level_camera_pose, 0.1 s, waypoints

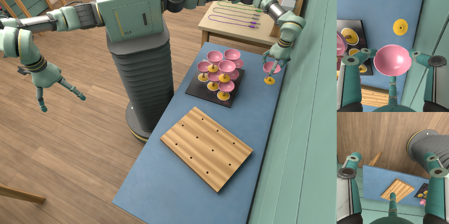R -446 566 458, 0 100 0, 67 0 75, 142, tips 0 -82 147, 71 41 147, -71 41 147. L 489 789 758, 0 100 0, 100 0 10, 76, tips 0 45 146, 40 -23 146, -40 -23 146. Base. Camera 952, -6 84 54, 100 8 0
R389641365500600500567500575142t500500500i500500500m500500500 L622697440500600500600500510076t500500500i500500500m500500500 B500500500

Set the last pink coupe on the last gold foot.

L636697450501600501598499518061t500487498i483510496m517510496
